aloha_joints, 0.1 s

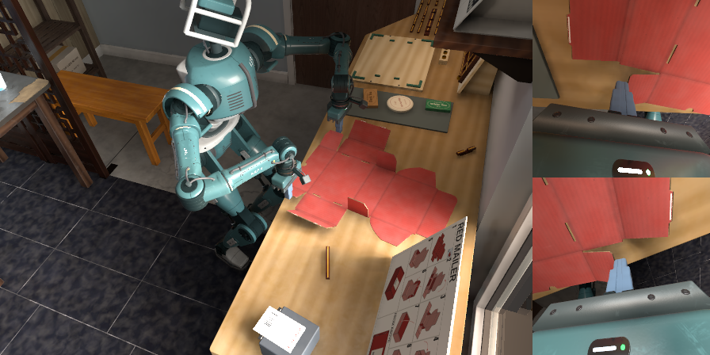R joints 75 50 -76 114 81 -96 63, 413 -202 47, 0 -1 -100, -1 -100 1, 0. L joints 76 45 -78 113 82 -96 66, 414 172 47, -1 1 -100, 0 -100 -1, 0. Torso joints 306. Base. Camera 955 -978 1145, -43 53 -73, 83 54 -10
[1.323, 0.788, -1.356, 1.965, 1.428, -1.683, 1.148, 0.00, 1.302, 0.881, -1.331, 1.995, 1.419, -1.675, 1.094, 0.00, 0.306, 0.000, 0.000, 0.000]

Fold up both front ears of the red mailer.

[1.351, 0.744, -1.337, 1.957, 1.461, -1.710, 1.180, 0.00, 1.330, 0.836, -1.313, 1.992, 1.453, -1.705, 1.133, 0.00, 0.305, 0.000, 0.000, 0.000]
